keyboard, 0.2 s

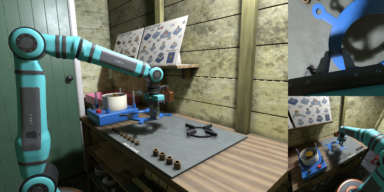R 46 290 950, 0 100 0, -59 0 81, 32. Camera 391, -1 18 98, 100 4 0

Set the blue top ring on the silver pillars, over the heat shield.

> a1 r10 x32
